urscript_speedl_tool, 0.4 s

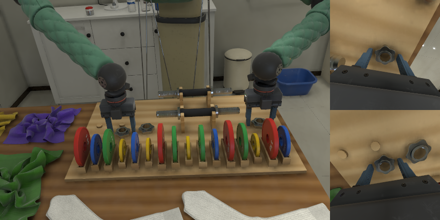R -191 586 803, 0 100 0, 100 0 -2, 68. L 288 587 813, 0 100 0, 100 0 -3, 68. Camera 613, -4 54 84, 100 7 0

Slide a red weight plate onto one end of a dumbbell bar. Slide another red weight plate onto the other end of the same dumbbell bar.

speedl(in_tool([-0.001, 0.001, -0.063, 0.00, 0.00, 0.00]), a=5) # right
rq_move(97) # right
speedl(in_tool([0.000, 0.000, -0.070, 0.00, 0.00, 0.00]), a=5) # left
rq_move(98) # left
